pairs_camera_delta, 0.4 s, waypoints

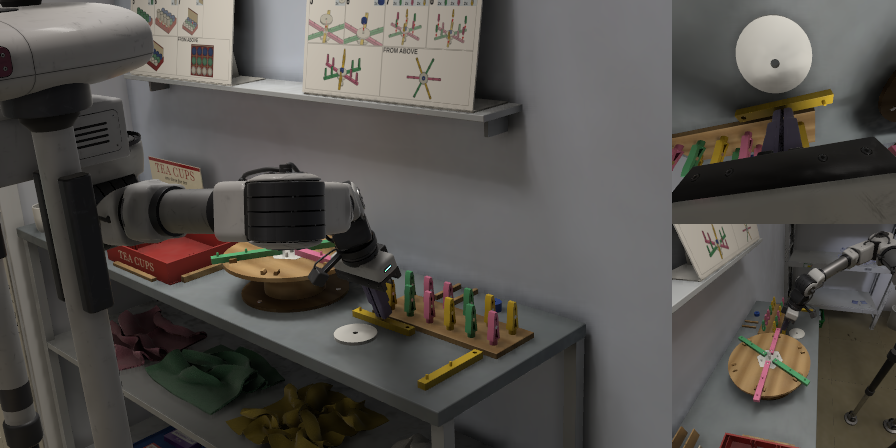R 80 148 1513, 33 80 51, -68 -17 71, 3. Base. Camera 642, -7 -95 -31

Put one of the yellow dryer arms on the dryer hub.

position x=-23 y=-126 z=-14 rotation rx=+0.6 ry=+12.6 rz=+6.0 grip=-2 | base forward=+0 left=+0 turn_left=+0.0
